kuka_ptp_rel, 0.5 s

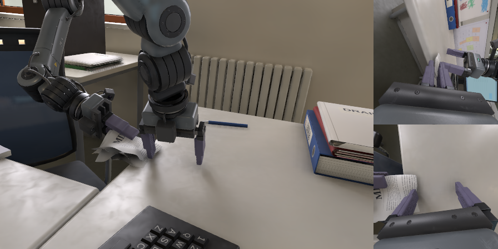R joints 61 14 -113 58 -32 4 -132, 501 -40 21, 6 37 -93, 100 -4 5, 94. L joints 6 9 -85 59 62 -10 -74, 383 16 19, 93 -17 -32, 22 -46 86, 13. Torso joints 530. Base. Camera 599 -557 291, -14 92 -36, 98 18 7

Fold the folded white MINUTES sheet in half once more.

R: GRIP(94.0)
L: PTP_REL {A1 -2.57, A2 -1.28, A3 5.14, A4 -1.92, A5 -1.64, A6 6.52, A7 17.13}
L: GRIP(5.2)
